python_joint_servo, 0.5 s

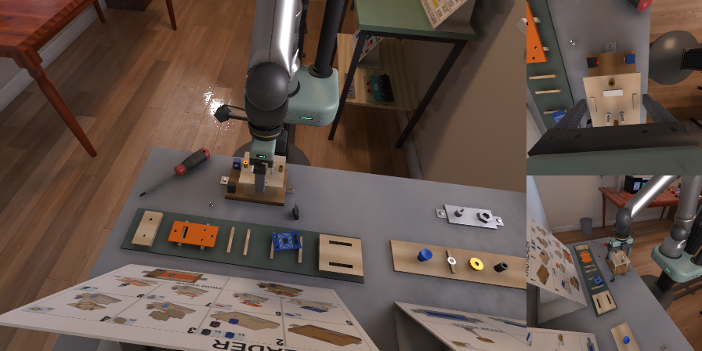R joints -4 15 -3 117 1 48 91, 467 12 837, 0 0 -100, -100 0 0, 102. Torso joints 368. Camera 874 52 1359, -59 -6 -80, -14 99 3
arm.servo_j([-0.070, 0.267, -0.047, 2.045, 0.014, 0.831, 1.583])
arm.gripper.move(0.102)
torso.move(0.368)

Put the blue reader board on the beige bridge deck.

arm.servo_j([-0.077, 0.235, -0.045, 1.970, 0.010, 0.938, 1.578])
arm.gripper.move(0.062)
